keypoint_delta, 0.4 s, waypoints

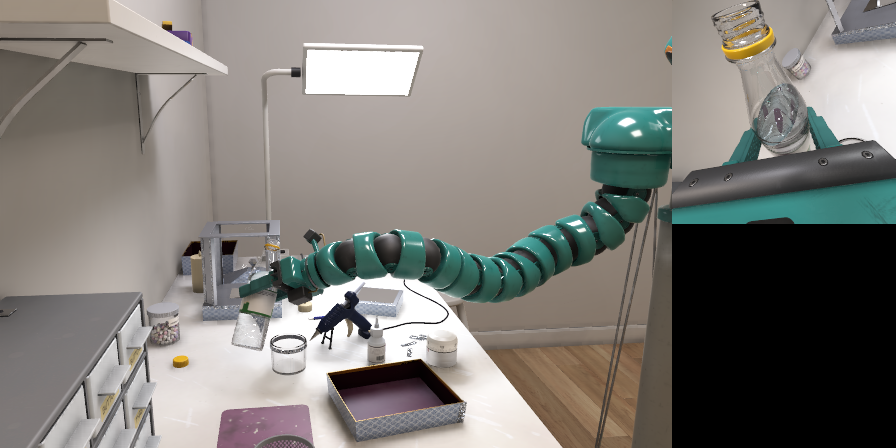R -156 370 1006, -87 42 26, 46 52 72, 57. Camera 528, 0 22 97, 100 0 0

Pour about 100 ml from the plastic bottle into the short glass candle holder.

R513531440499489499494515463
